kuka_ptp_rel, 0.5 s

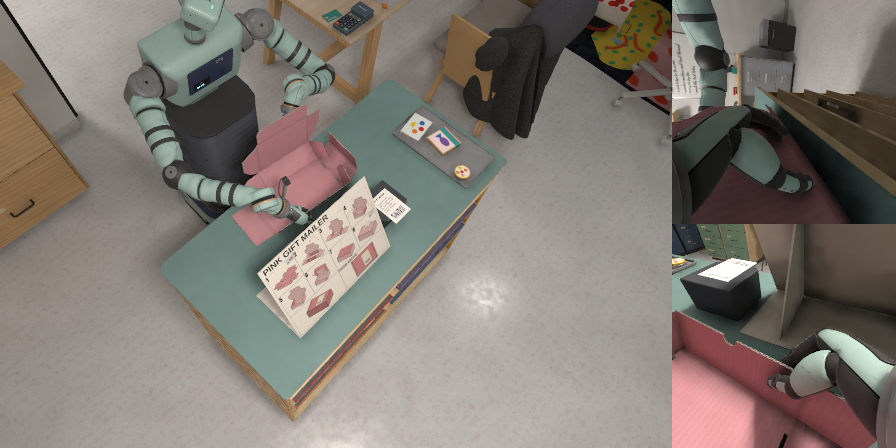R joints 81 37 -45 59 100 -69 61, 707 -77 870, -21 60 -77, 97 5 -22, 0, tips 14 32 104, 18 43 106, 5 41 105. L joints 53 37 -28 128 86 -94 -11, 474 40 888, 56 -9 -82, 17 99 1, 59, tips 13 -4 105, 18 -75 105, 4 -75 106. Torso joints 153. Base. Camera 1256 -579 2239, -30 35 -89, 70 72 5

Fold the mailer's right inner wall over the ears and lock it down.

R: PTP_REL {A1 -2.75, A2 3.67, A3 -0.17, A4 9.22, A5 -0.40, A6 -0.43, A7 3.84}
L: PTP_REL {A1 8.87, A2 -0.07, A3 -1.27, A4 -7.75, A5 9.99, A6 -4.41, A7 7.41}
L: GRIP(59.7)
L: SET_thumb({thumb_x -0.4, thumb_y 1.1, thumb_z 0.0})
L: SET_middle({middle_x 0.1, middle_y 0.2, middle_z -1.0})
